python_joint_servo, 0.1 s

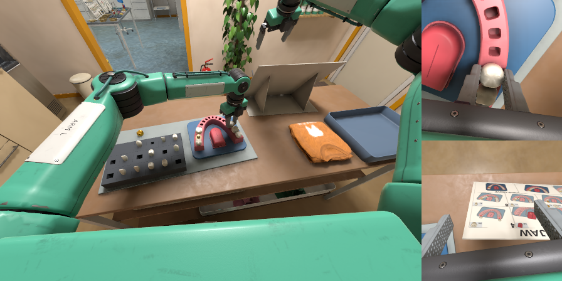R joints 116 31 -108 59 -82 76 11, 821 -308 341, 42 -4 -91, 23 -96 15, 110. L joints 92 -2 -98 71 93 -83 102, 602 -131 80, 1 0 -100, 49 -87 0, 29. Torso joints 526. Base. Camera 131 -6 550, 62 -4 -78, -6 -100 0
right.servo_j([2.024, 0.542, -1.886, 1.026, -1.437, 1.333, 0.198])
right.gripper.move(0.110)
left.servo_j([1.597, -0.036, -1.704, 1.243, 1.630, -1.448, 1.784])
left.gripper.move(0.029)
torso.move(0.526)
base.move(0.000, 0.000, 0.000)

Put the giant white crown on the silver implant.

right.servo_j([2.023, 0.541, -1.886, 1.024, -1.437, 1.333, 0.197])
left.servo_j([1.594, -0.040, -1.705, 1.233, 1.629, -1.447, 1.778])
left.gripper.move(0.020)
